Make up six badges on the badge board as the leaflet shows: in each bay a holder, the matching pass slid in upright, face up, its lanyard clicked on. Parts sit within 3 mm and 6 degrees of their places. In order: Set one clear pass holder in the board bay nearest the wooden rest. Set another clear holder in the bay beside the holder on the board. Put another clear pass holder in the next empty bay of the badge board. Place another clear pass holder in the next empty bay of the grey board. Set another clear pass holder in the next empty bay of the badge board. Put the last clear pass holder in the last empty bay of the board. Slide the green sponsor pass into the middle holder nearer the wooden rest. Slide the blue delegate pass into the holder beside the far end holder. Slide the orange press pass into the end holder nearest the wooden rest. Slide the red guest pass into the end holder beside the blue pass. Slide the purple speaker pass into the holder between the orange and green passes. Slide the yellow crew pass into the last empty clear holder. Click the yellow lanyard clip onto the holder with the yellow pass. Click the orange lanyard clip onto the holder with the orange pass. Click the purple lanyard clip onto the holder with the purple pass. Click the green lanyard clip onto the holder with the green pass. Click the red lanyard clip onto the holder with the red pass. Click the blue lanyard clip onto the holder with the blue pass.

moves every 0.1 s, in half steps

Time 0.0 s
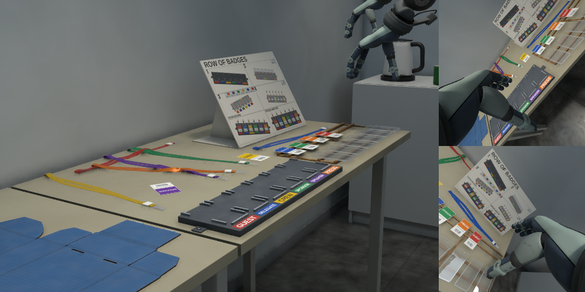C514 R610520690500600500422500563080t513490603i518589604m503590605r489590602e698469677 L587536569499600500578501437080t513510603i518411604m503410605r489410602e645459589

R503498500 L503498500
B503502504
B511506515
B522513531
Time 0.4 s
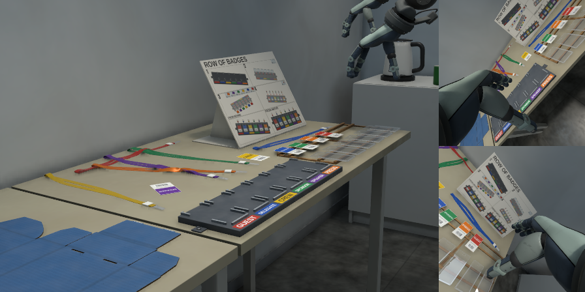C514 R606520687499600500420499561080t513490603i518589604m503590605r489590602e695469676 L587535566499600500580501439080t513510603i518411604m503410605r489410602e643459588

R494504499 B532520546
B540526557
B546530566
B550533572
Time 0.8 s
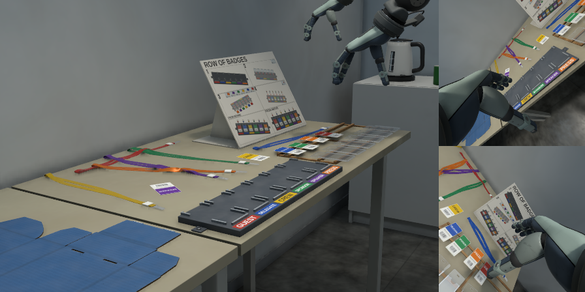C514 R571521667500600500411500546080t513490603i518589604m503590605r489590602e665470672 L573536544500600500589500454080t513510603i518411604m503410605r489410602e628459577

B551534573
B549532570
B544529564
B538525556
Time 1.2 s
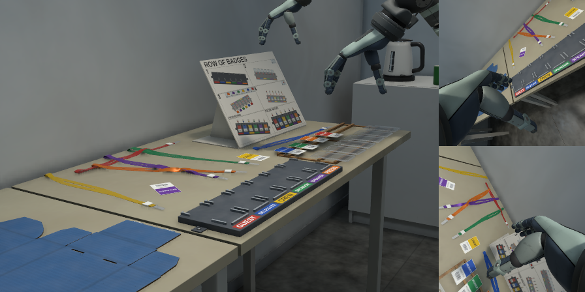C514 R538521636500600500404500527080t513490603i518589604m503590605r489590602e629469661 L565537517500600500596500473080t513510603i518411604m503410605r489410602e612459559

B530519543
B520512528
B509505513
hold
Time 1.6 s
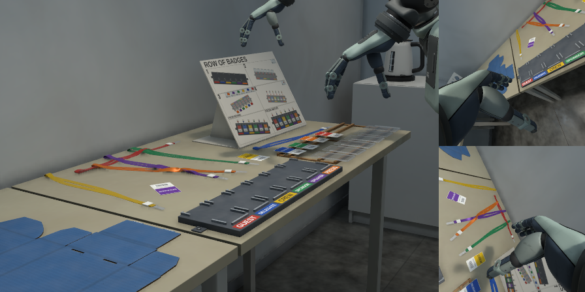C514 R528521624500600500402500520080t513490603i518589604m503590605r489590602e614469654 L563536507500600500598500480080t513510603i518411604m503410605r489410602e607459551

hold
hold
hold
hold
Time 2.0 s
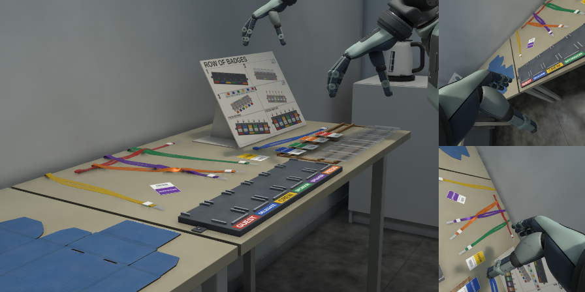C514 R529520625500600500402500520080t513490603i518589604m503590605r489590602e613469653 L564536507500600500598500480080t513510603i518411604m503410605r489410602e606459551

hold
hold
hold
R504500502 L504498502
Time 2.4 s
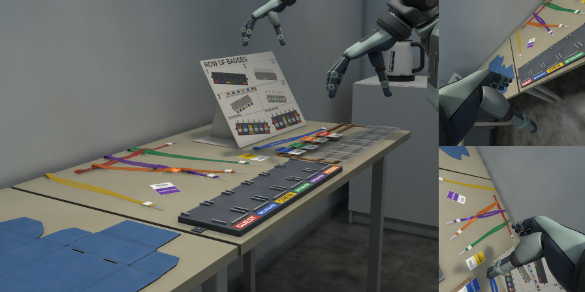C514 R529520625500600500402500520080t513490603i518589604m503590605r489590602e613469653 L564536507499600500598500480080t513510603i518411604m503410605r489410602e606459551

R499502506502498499500
R497506512503494498500
R495512524508488497500
R493516538509484496500e500500513
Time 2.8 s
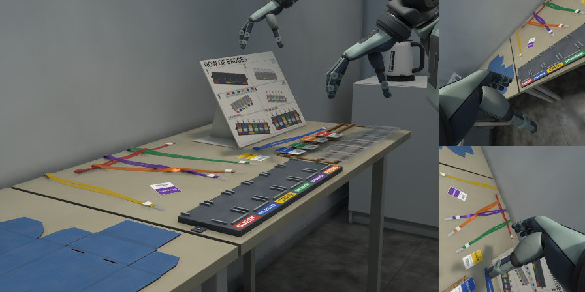C514 R528523628502600504401501514080t513490603i518589604m503590605r489590602e613470654 L564536507500600500598500480080t513510603i518411604m503410605r489410602e606459551

R494522549512478493500e501498514
R494528559516474491500e500500520
R495536571517468490500e496502525
R498542581518464487500e498504531
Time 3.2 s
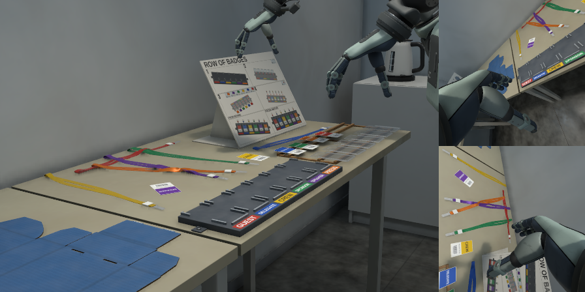C514 R526529642506598517400507494080t513490603i518589604m503590605r489590602e613469659 L564536507500600500598500480080t513510603i518411604m503410605r489410602e606459551

R505546594518462484500e498504534
R514552606519460481500e500504537
R527558617517458480500e501502542
R540562627515458479500e505504546
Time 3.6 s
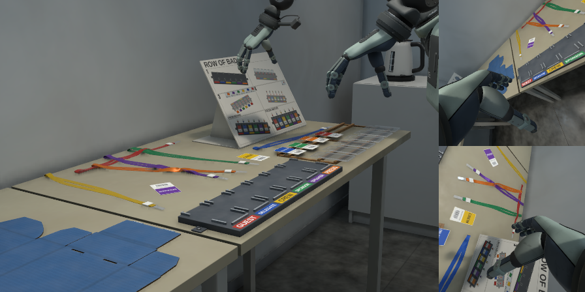C514 R529541665513594533409524467080t513490603i518589604m503590605r489590602e614469667 L564536507499600500598500480080t513510603i518411604m503410605r489410602e606459551

R553564635511458477500e507504550
R570568638507458475500e509506553
R584568634501458477500e510508554
R600570625496458478500e515510554
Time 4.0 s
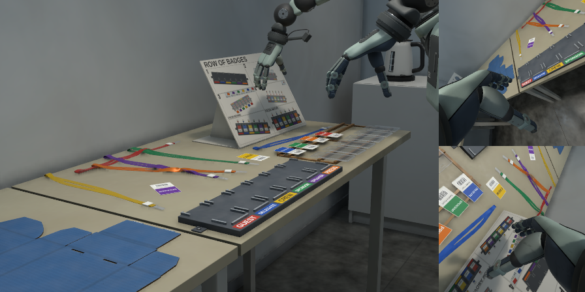C514 R544555694517590541428539443080t513490603i518589604m503590605r489590602e616470678 L564536507500600500598500480080t513510603i518411604m503410605r489410602e606459551

R614568614490458480500e516510555
R627564600484458482500e519510556
R633558583479460485500e520512555
R639554566474462492500e522514551
